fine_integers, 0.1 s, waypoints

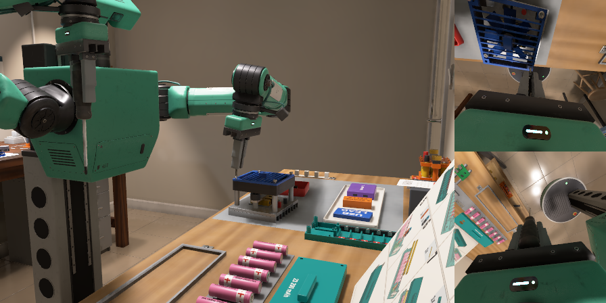R 333 -327 304, -1 0 -100, -95 32 1, 29. L 479 20 132, -18 1 -98, -7 -100 1, 8. Base. Camera 877 -852 309, -43 89 -15, 90 44 -1
33339,-32735,30413,18310,-25388,-48,2874,47874,2000,13153,-31272,1097,2776,759,0,0,0

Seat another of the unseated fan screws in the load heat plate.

33339,-32758,30405,18397,-25379,-111,0,47786,2180,13153,-31269,1099,2776,46,-3,7,2
